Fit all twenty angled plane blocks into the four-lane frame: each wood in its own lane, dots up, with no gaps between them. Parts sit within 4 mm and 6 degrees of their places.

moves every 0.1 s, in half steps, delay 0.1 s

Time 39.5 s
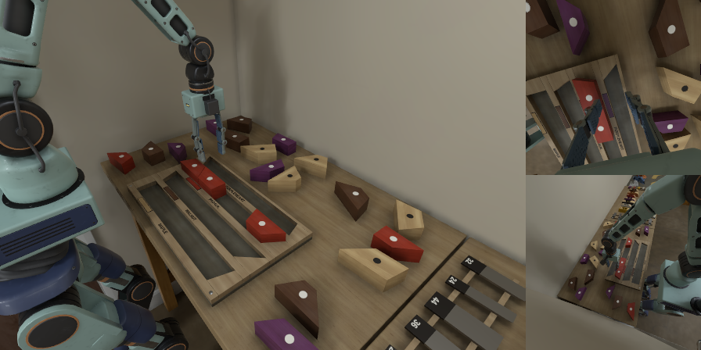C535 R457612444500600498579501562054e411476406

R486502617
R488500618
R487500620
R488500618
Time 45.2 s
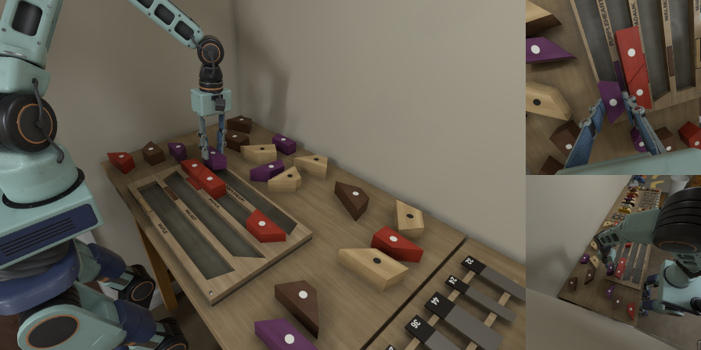C535 R458614444491599494423489438039e398489433

R500500500
hold
hold
R497494501
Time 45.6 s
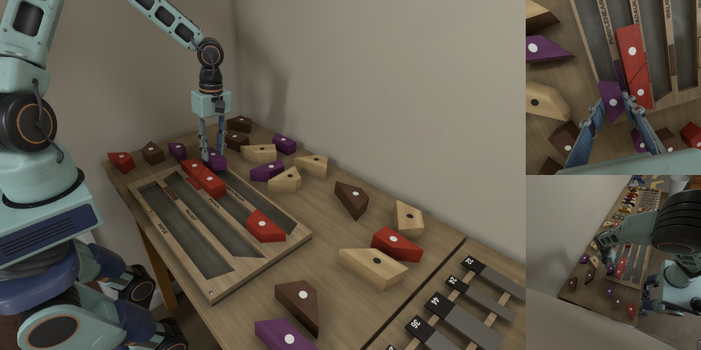C535 R458615444491599494422489438039e398489433

R496492503
R496498503
R498506504
R500510504
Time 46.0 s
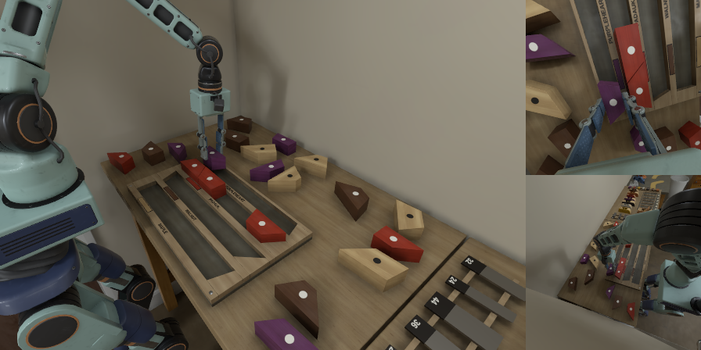C535 R457614445491599494423489438039e398489433

R502510505501500498500
R498510504505500494500
R494512499510500489500
R494512499510500489500
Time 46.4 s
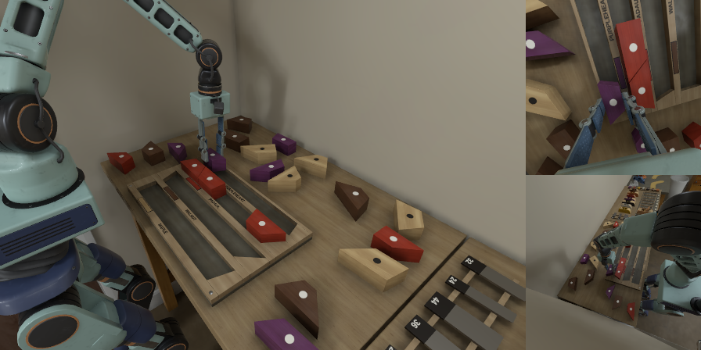C535 R457616445492600495422490438039e398489433

R495510497506500492500
R496506498
R498502499
hold
